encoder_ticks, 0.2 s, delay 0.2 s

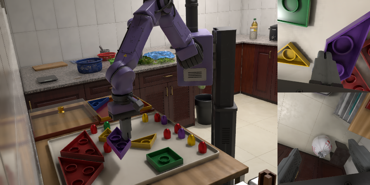R joints 150 61 46 124 85 104 -140, 400 -245 200, 0 0 -100, 36 93 0, 94. L joints 158 24 -56 103 23 -53 -107, 294 622 100, 0 0 -100, 82 58 0, 2. Torso joints 726. Base. Camera 94 1388 502, 18 -93 -31, -98 -16 -8
3750,2740,2573,3453,3012,3228,453,94,3840,2321,1406,3216,2312,1441,835,2,726,0,0,2048

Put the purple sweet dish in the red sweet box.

3750,2741,2573,3454,3012,3228,453,94,3844,2168,1532,3366,2345,1491,937,0,726,0,0,2048
